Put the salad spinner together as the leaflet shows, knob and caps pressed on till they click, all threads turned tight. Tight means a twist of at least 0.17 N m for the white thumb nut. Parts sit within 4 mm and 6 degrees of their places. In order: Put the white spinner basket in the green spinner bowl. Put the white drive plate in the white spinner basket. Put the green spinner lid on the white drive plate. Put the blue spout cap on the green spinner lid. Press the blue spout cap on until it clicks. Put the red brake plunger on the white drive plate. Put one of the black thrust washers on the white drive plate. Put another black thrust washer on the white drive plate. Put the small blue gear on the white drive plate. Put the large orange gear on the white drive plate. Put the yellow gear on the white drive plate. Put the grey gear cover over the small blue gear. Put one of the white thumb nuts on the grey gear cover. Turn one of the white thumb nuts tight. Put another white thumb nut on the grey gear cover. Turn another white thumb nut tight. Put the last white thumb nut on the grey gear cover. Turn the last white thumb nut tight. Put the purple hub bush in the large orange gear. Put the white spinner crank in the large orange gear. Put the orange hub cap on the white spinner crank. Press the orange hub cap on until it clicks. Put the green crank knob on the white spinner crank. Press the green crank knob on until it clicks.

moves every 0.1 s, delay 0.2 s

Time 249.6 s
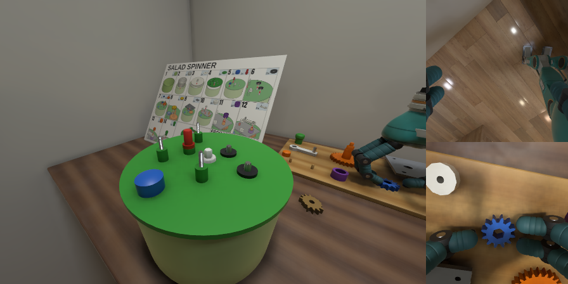C524 R592549307501600500409500542035t500473629i512525631m488526631e631450259 L390478232500600500597500523113t500565646i512436647m488436647e380437160 E486524

Rt500506500i500491499m500491499
Ri500489499m500489499
Rt500505500i500495500m500495500
Rt500498500
Rt500501499i500499499m500499499
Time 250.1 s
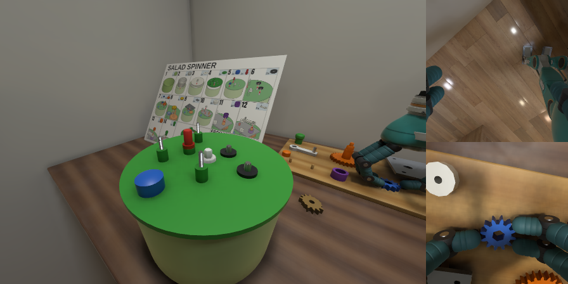C524 R592549307501600501409500542025t500477630i512519631m488519631e631450259 L390478232500600501597500523113t500565646i512436647m488436647e380437160 E486524

Rt500503498i500497498m500497498
Rt500505498i500496498
Rt500504498
Rt500505498i500495499m500495499
hold
Rt500506498
hold
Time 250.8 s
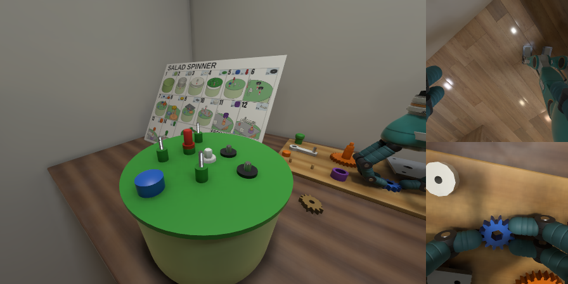C524 R592549307501600500409500542023t500477629i512518631m488518631e631450259 L390478232500600500597500523113t500565646i512436647m488436647e380437160 E486524

hold
R499489500500499500500
R496476500500496500500
R484469497500489500500
R471469494500481500500
R461472493500475500500
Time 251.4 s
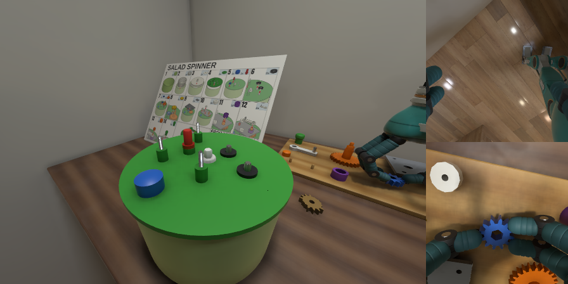C524 R588540306500600501406500534023t500478630i512518631m488518631e632448257 L390478232500600501597500523113t500565646i512436647m488436647e379437160 E486524

R456477492499471500500
R456481492499468500500
R456483492500466500500e482494525
R458485492500466500500
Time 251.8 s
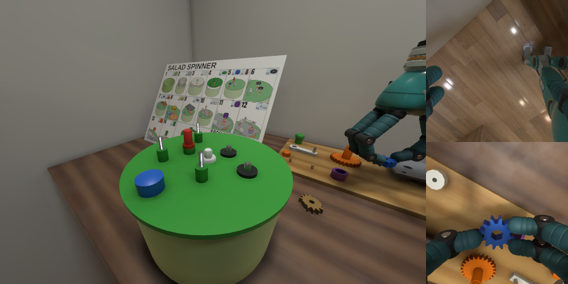C524 R573530304500600500400500498023t500478630i512518631m488518631e628446264 L390478232500600500597500523113t500565646i512436647m488436647e380437160 E486524

R459486492500467500500
R461487492499467500500
R461486493500467501500
R462487494500467501500e472493523
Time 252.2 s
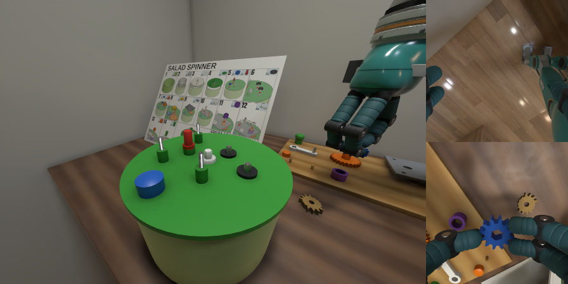C524 R554524300501600500414501449023t500478630i512518631m488518631e618444275 L390478232500600500597500523113t500565646i512436647m488436647e379438160 E486524

R462487493500466500500
R461486493500466500500
R460486492500467500500
R459486493500467500500
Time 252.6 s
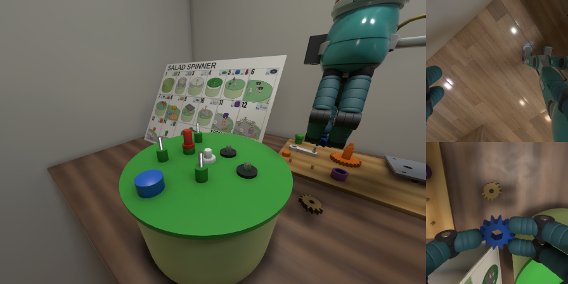C524 R537518298500600501451501413023t500478630i512518631m488518631e605441285 L390478232500600500597500523113t500565646i512436647m488436647e380437160 E486524

R458486493500467501500e462493517
R456486492500467501500
R453486491500468500500
R452491491500472500500
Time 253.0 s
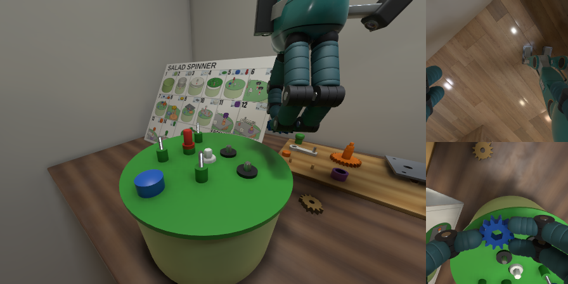C524 R516511294500600501506501400023t500478630i512518631m488518631e588439293 L390478232500600500597500523113t500565646i512436647m488436647e379437160 E486524

R455497491500476501500
R469508494500484501500e468504507
R485515498500491500500
R496511500
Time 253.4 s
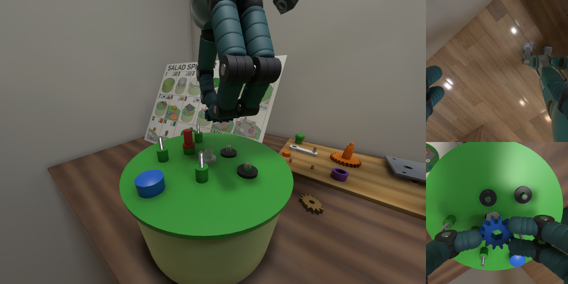C524 R497510291500600500541500409023t500478630i512518631m488518631e570440298 L390478232500600500597500523113t500565646i512436647m488436647e380437160 E486524

R500504500
hold
hold
R505504503
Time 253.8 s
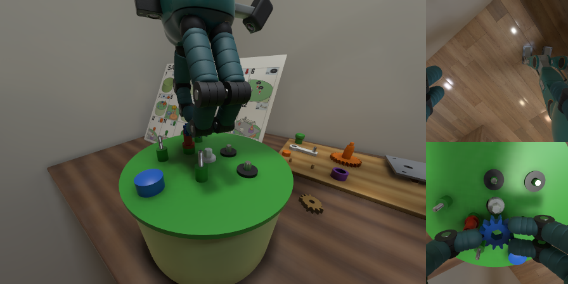C524 R496512291500600500544500410023t500478630i512518631m488518631e568441299 L390477232500600501597500523113t500565646i512436647m488436647e380437160 E486524

R510509505500500501500
R508513504
R503513502
R499508500
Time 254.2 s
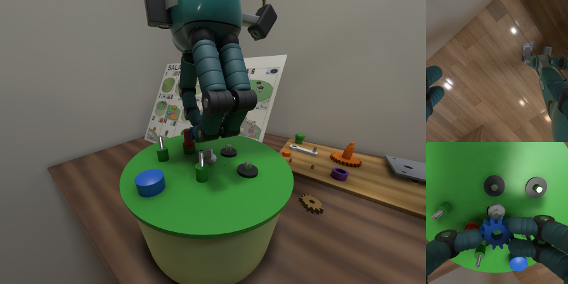C524 R499515292500600500544500410023t500478630i512518631m488518631e571443299 L390478232500600500597500523113t500565646i512436647m488436647e380437160 E486524

hold
R500500500
hold
hold
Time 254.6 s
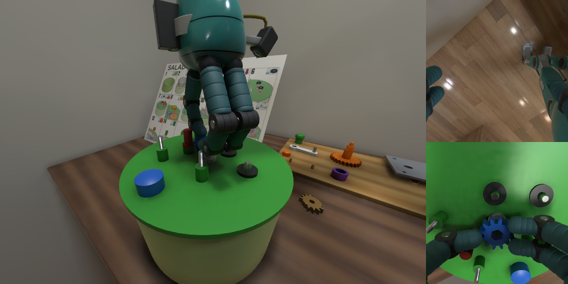C524 R499518292499600500544500410023t500478630i512518631m488518631e571445300 L390478232500600501597500523113t500565646i512436647m488436647e380437160 E486524

hold
R500500500499500500500
R501501500
R501502500
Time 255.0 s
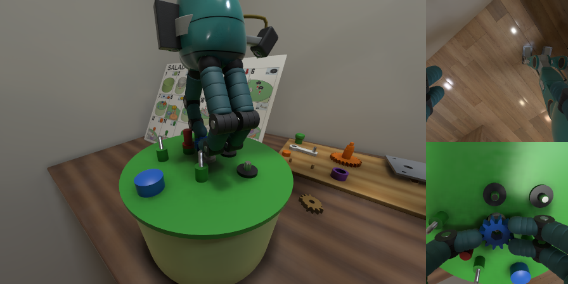C524 R499518292499600500544500410023t500478630i512518631m488518631e571445300 L390478232500600500597500523113t500565646i512436647m488436647e380437160 E486524

R500503500
R500503500
R500504500
R500506500
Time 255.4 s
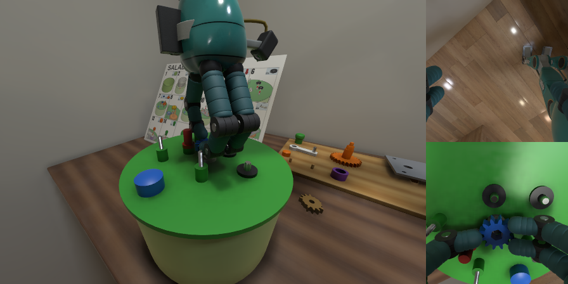C524 R499519292499600499544500410023t500478630i512518631m488518631e571445300 L390477232500600500597500523113t500565646i512436647m488436647e380437160 E486524

R500506500
R500504500
hold
hold
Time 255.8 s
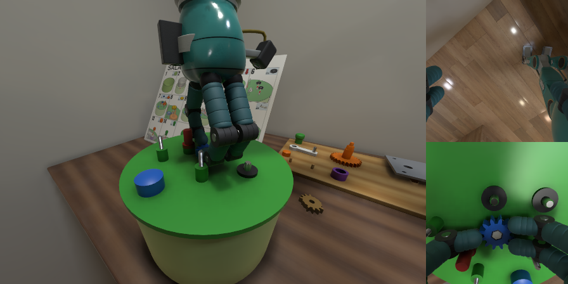C524 R499521292499600499544500410023t500478630i512518631m488518631e571447300 L390477232500600500597500523113t500565646i512436647m488436647e380437160 E486524

hold
Rt500503498i500498499m500498499
Rt500501500i500499500m500499500
Rt500498500i500502500m500502500
Rt500497500i500503500m500503500
Rt500497500i500503500m500503500
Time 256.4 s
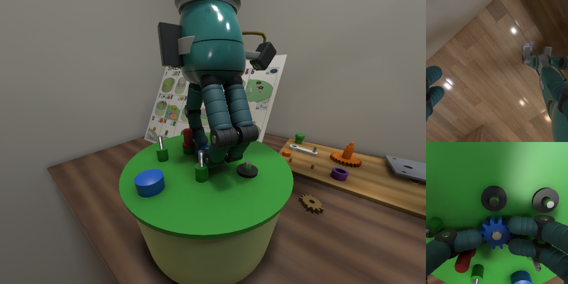C524 R499521292499600499544500410024t500477630i512518631m488518631e571447300 L390478232500600500597500523113t500565646i512436647m488436647e380437160 E486524

hold
Rt500500499
Rt500501500m500501500
R500493500m500501500
R500481500
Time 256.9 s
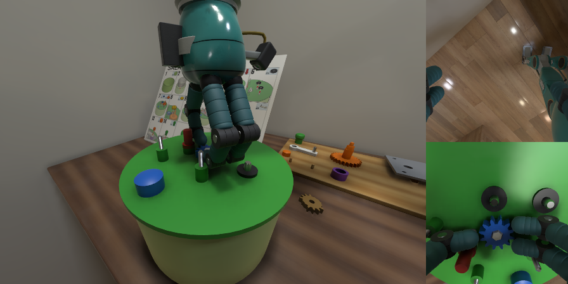C524 R499521292499600499544500410030t500474629i512521631m488521631e571447300 L390477232500600500597500523113t500565646i512436647m488436647e380437160 E486524

R505473502500502500500t500503499i500499499m500499499e507483494
R514471506500504500500t500505499i500497499m500497499
R526477512500507500500t500502500i500499500m500499500
R539488518500511499500t500502499i500498499m500498499
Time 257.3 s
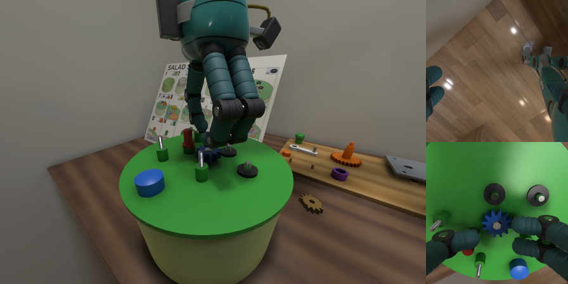C524 R501513293499600499542500409027t500477629i512521631m488521630e575441298 L390477232500600500597500523113t500565646i512436647m488436647e380437160 E486524

R547498521500514499500t500500501i500501500m500501500
R549503522500515500500e545501482
R549506522500517500500m500501501e542501480
R548507522500518499500e537503480
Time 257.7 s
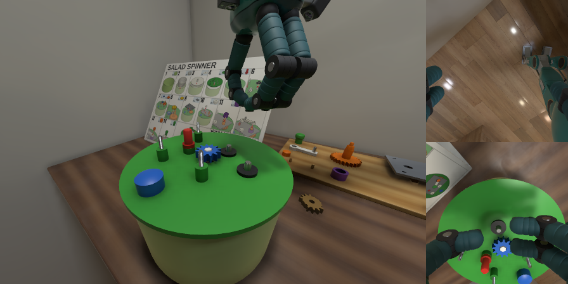C524 R521509302499600500522500403024t500479630i512520630m488520630e594440291 L390477232500600501597500523113t500565646i512436647m488436647e380437160 E486524

R548508522500519499500
R548506522500520500500
R549507522500520500500
R548507522500520499500
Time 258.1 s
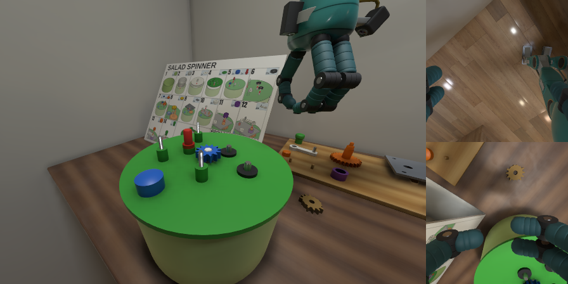C524 R543512311499600499493499400025t500479630i512520630m488521631e610443282 L390478232500600501597500523113t500565646i512436647m488436647e380437160 E486524

R548507522500519499500
R548507522500518499500e517501482
R548508522500518499500e514500484
R547509522501517500500
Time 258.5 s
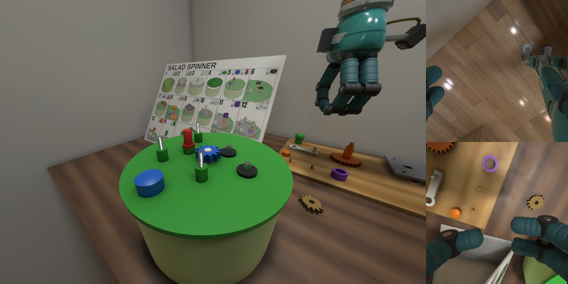C524 R565515321500600499465499406025t500479630i512520630m488521631e620445273 L390478232500600501597500523113t500565646i512436647m488436647e380437160 E486524

R547514521500515499500
R545517520501513499500
R535521516501510500500
R520522509500506500500
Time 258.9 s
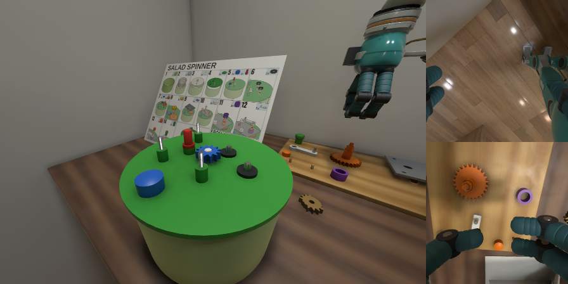C524 R585521330500600499444499417025t500479630i512520630m488521631e624447269 L390478232500600500597500523113t500565646i512436647m488436647e380437160 E486524

R507517503500503499500
R502508501
hold
hold
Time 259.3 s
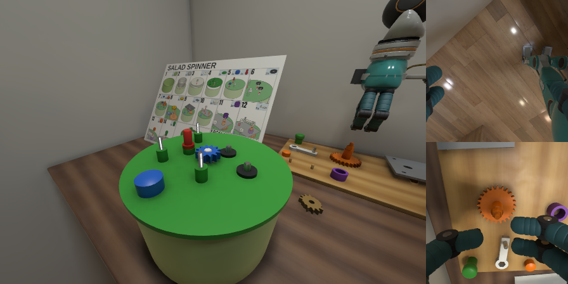C524 R591528332500600499439500421025t500479630i512520630m488521631e624449269 L390478232500600500597500523113t500565646i512436647m488436647e380437160 E486524

hold
R500509500
R500518500501500501500
R500521500
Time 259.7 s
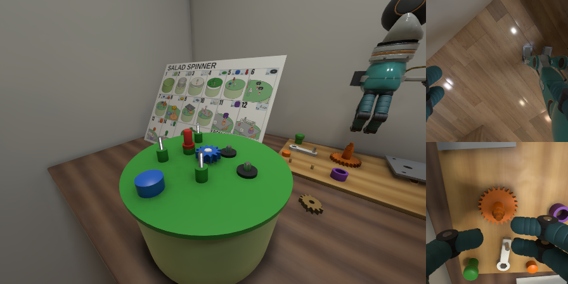C524 R591529332501600499439500421025t500479630i512520630m488521631e624450270 L390478232500600501597500523113t500565646i512436647m488436647e380437160 E486524

R500521500
R500521500e496505507
R500521500e496503506
R500519500
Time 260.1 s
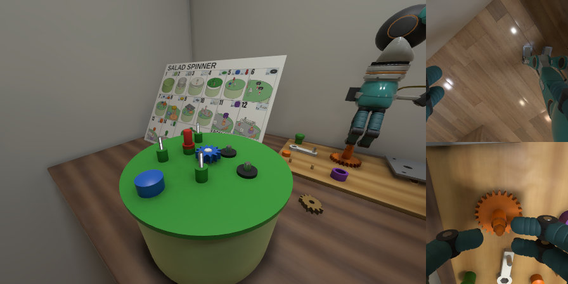C524 R591539332500600500439500421025t500479630i512520630m488521631e624452271 L390478232500600500597500523113t500565646i512436647m488436647e379437160 E486524

R500517500
R500510500
hold
hold
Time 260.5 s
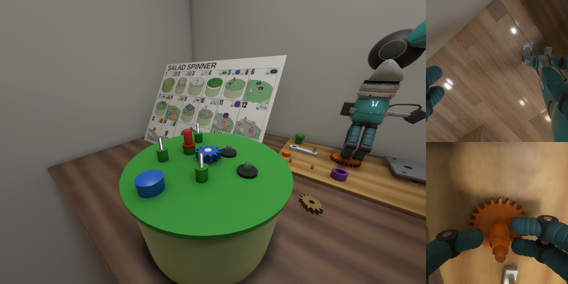C524 R591546332500600500439500421025t500479630i512520630m488521631e623454273 L390478232500600501597500523113t500565646i512436647m488436647e380437160 E486524

Rt500506500i500496501m500495500
hold
Ri500495500m500495500
Rt500503500i500495500m500495500
Rt500502500i500495500m500495500
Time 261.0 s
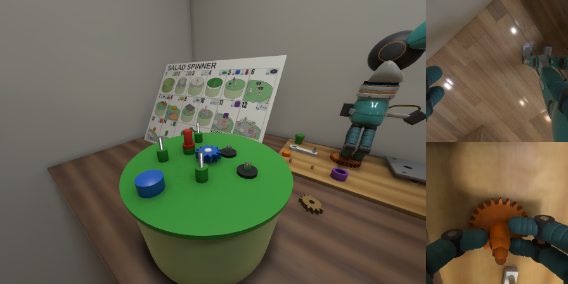C524 R591546332500600500439500421015t500484630i512516631m488516631e623454273 L390478232500600500597500523113t500565646i512436647m488436647e380437160 E486524

Rt500503500i500495500m500495500
Rt500499499i500499499m500499499
Rt500501497i500499498m500498498
R500501500t500503497i500499498m500497498
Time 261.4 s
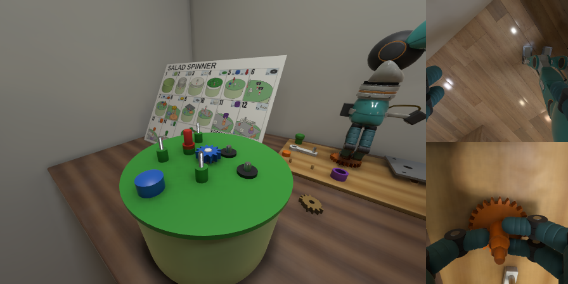C524 R591545332500600500439500421011t500484630i512512631m488513631e623454273 L390478232500600500597500523113t500565646i512436647m488436647e380437160 E486524

Ri500498499
Rt500504499i500497500m500497499
hold
Ri500497499m500496499
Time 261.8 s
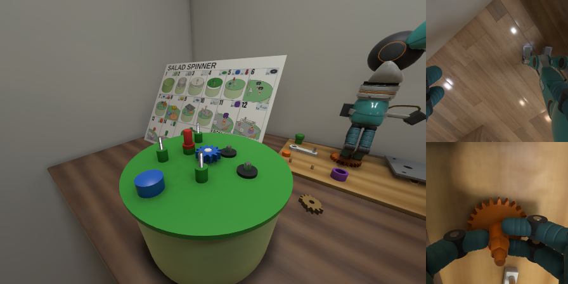C524 R591546332500600500439500421010t500485629i512512630m488513630e623454273 L390478232500600500597500523113t500565646i512436647m488436647e380437160 E486524

Rt500504498
Ri500497498
R499493499
R497480498500499500500
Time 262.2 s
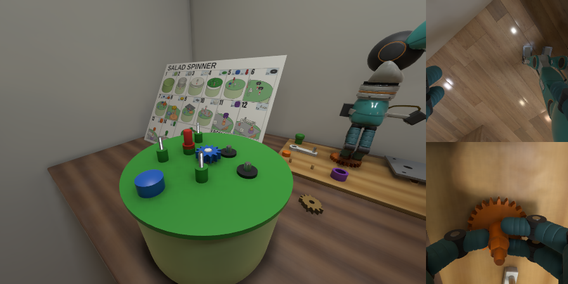C524 R591545332500600500439500421009t500486629i512512630m488513631e623454273 L390478232500600500597500523113t500565646i512436647m488436647e380437160 E486524

R488471493500497500500
R474468485500496500500
R464471478500494499500
R459476475499493500500i500496498m500495497
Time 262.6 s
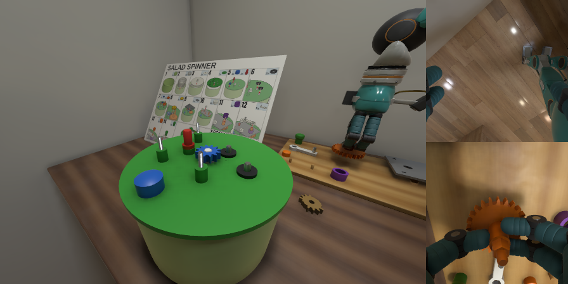C524 R583533327500600501443500418009t500486629i512512630m488513631e624450270 L390478232500600501597500523113t500565646i512436647m488436647e379437160 E486524

R458481474499492500500t500505498
R456482474499491500500i500495497m500494497e490491509
R455483474500491500500i500496498
R456483474500490500500t500504499m500495497
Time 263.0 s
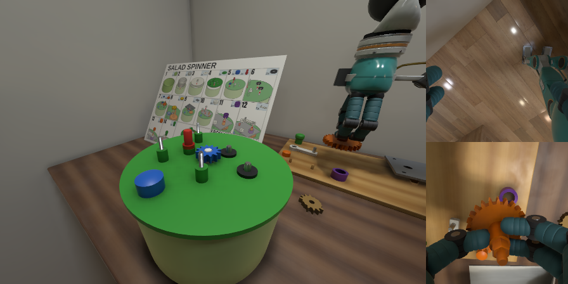C524 R566525317500600500452500412009t500486629i512511630m488513631e621447272 L390478232500600500597500523113t500565646i512436647m488436647e379437160 E486524

R456484473499490500500
R456484473499490500500t500503499
R456484473499490501500
R456483473499491501500e471489519
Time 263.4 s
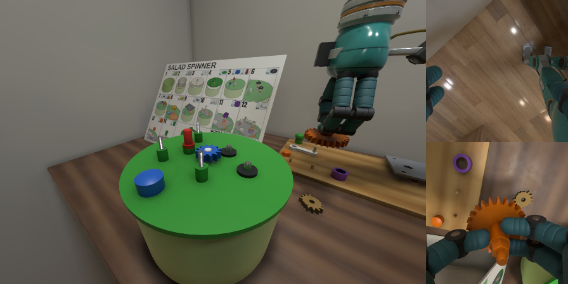C524 R546518306501600501466501406009t500486629i512511630m488513631e614444279 L390477232500600500597500523113t500565646i512436647m488436647e380437160 E486524

R456484474500491500500e466487520
R456485474500492500500e463487519
R456488473499493500500
R455493473499493500500
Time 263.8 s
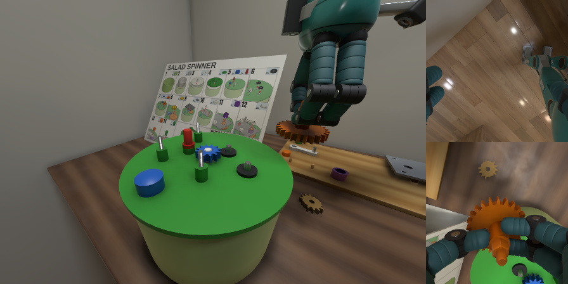C524 R524510293500600501480501402009t500486629i512511630m488513631e599439288 L390477232500600500597500523113t500565646i512436647m488436647e380437160 E486524

R463502478499495500500
R478512487500497501500
R491514494500498501500
R498508498
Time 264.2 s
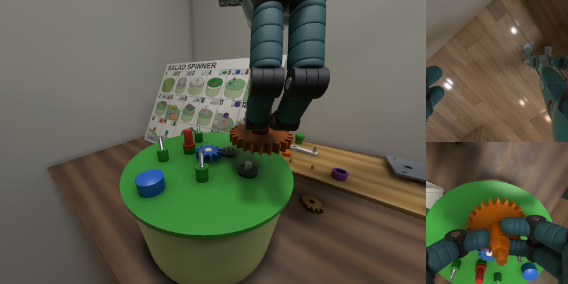C524 R511512285500600500487500401009t500486629i512511630m488513631e583438295 L390478232500600500597500523113t500565646i512436647m488436647e380437160 E486524

R500502500
hold
hold
R500501500498500501500
R500502500496501502500
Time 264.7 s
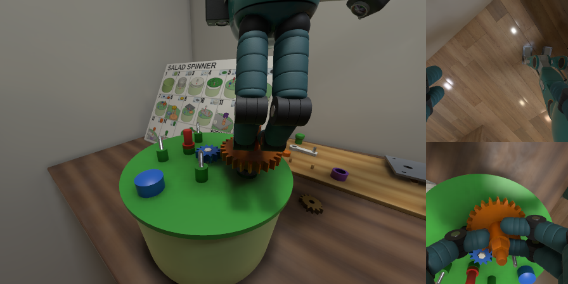C524 R510514285500600500488500401009t500486629i512511630m488513631e582440296 L390478232500600501597500523113t500565646i512436647m488436647e380437160 E486524

R500503501496501502500
R500503501497500502500
R500503500498500501500
R500503500
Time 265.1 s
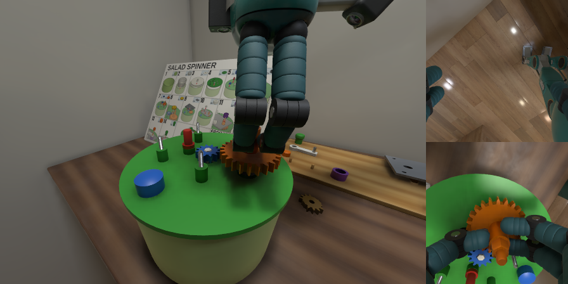C524 R510515285497600494487494401009t500486629i512511630m488513631e584442296 L390478232500600500597500523113t500565646i512436647m488436647e380437160 E486524

R500504500
R500504500
R500505499
R500506499
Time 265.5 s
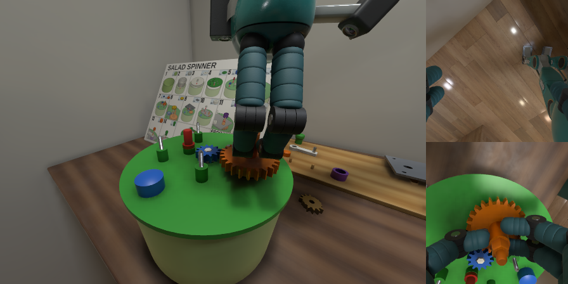C524 R510517285497600494487493401009t500486629i512511630m488513631e584443296 L390478232500600500597500523113t500565646i512436647m488436647e380437160 E486524

R500504500
hold
hold
R500500500t500502500i500497498m500496498
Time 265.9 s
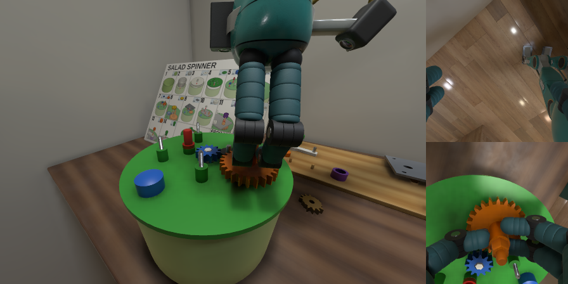C524 R510518285497600494487494401009t500486629i512511630m488513631e584444297 L390478232500600500597500523113t500565646i512436647m488436647e380437160 E486524

Rt500501500i500499499m500499499
Rt500499500i500501500m500501500
Rt500498500i500502500m500502500
Rt500496500i500504500m500503500
Rt500495500i500505500m500504500
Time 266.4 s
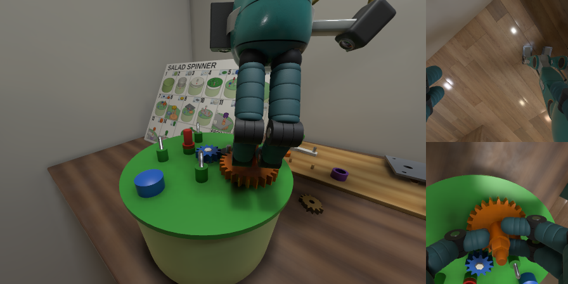C524 R510518285497600494487494401011t500485630i512512630m488514631e584444297 L390478232500600500597500523113t500565646i512436647m488436647e380437160 E486524

Ri500505500m500505500
Ri500504500
hold
hold
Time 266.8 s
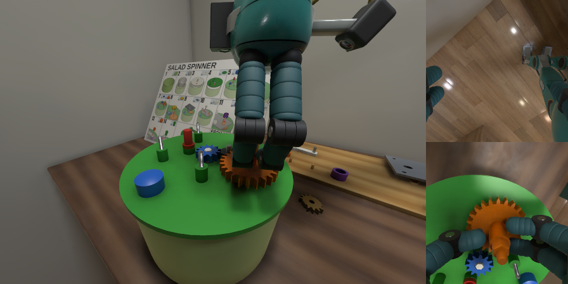C524 R510518285497600494487494401020t500480630i512517630m488518631e584444297 L390478232500600500597500523113t500565646i512436647m488436647e380437160 E486524

R500498500
R500488500m500500499e501490497
R501476500500501500500t500497500i500503500m500503499e504484493
R509471501500505500500t500490501i500510500m500509499
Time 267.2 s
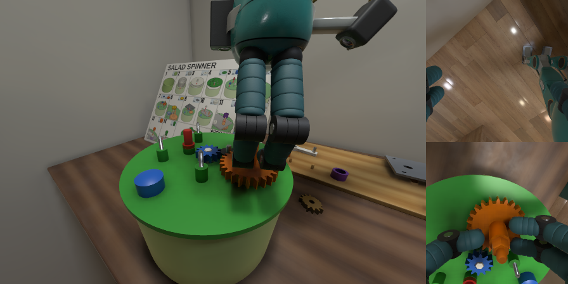C524 R510516285497600494487494401023t500480630i512519630m488519631e584442296 L390477232500600500597500523113t500565646i512436647m488436647e380437160 E486524

R519472502500510499500t500491501i500509500m500509500
R535485503500518498500t500494500
R547498505500525498500
R553508505499530498500
